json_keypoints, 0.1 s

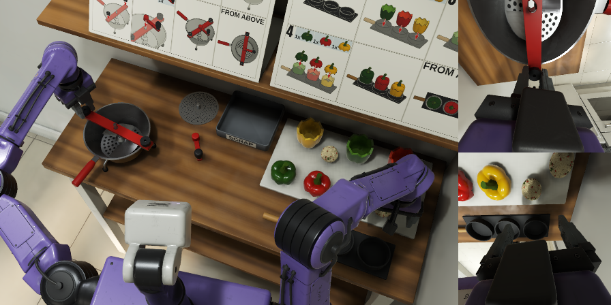R 408 -398 108, 0 0 -100, 0 -100 0, 94. L 552 429 118, 0 0 -100, -87 50 0, 25. Base. Camera -131 -185 1268, 48 15 -87, 22 -97 -4
{"right": {"points": [408.1, -398.1, 228.0, 408.1, -341.2, 108.0, 408.1, -455.2, 108.1]}, "left": {"points": [551.6, 428.1, 238.5, 532.2, 439.6, 118.5, 571.3, 417.4, 118.4]}, "base": [0.0, 0.0, 0.000]}

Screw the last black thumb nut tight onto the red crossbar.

{"right": {"points": [408.0, -398.5, 228.0, 408.0, -341.6, 108.0, 408.0, -455.6, 108.0]}, "left": {"points": [550.8, 426.4, 237.2, 547.1, 435.8, 117.2, 555.1, 417.4, 117.2]}, "base": [0.1, 0.0, 0.000]}
